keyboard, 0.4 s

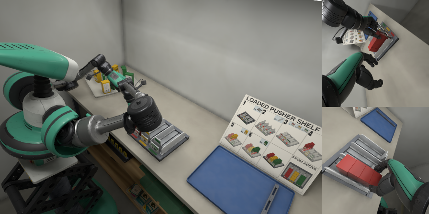R -69 669 757, -6 98 17, 71 16 -68, 39, tips 15 20 124, 23 74 125, 6 74 125, -10 43 56, -22 42 51. L -192 609 937, 26 92 30, -76 0 65, 51, tips 15 -14 125, 24 -79 126, 6 -80 126, -10 -40 66, -22 -39 59. Base. Camera 772, 4 60 80, 100 -6 0

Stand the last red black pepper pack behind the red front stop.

R> a3 f3 s4 k1 j2 x15 L> x1
